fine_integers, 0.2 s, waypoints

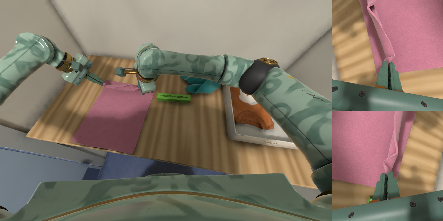R 522 99 81, 33 33 -88, 86 29 43, 5. L 559 289 80, 17 -43 -89, -68 60 -42, 3. Base. Camera 163 -2 485, 50 -2 -87, -3 -100 0
52238,9875,8088,16732,24425,7206,457,55938,28946,8039,11790,-27991,7428,300,0,0,0

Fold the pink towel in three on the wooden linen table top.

51795,9915,7633,16708,24427,7080,313,55387,29072,7676,11799,-28117,7386,271,-1,-19,3
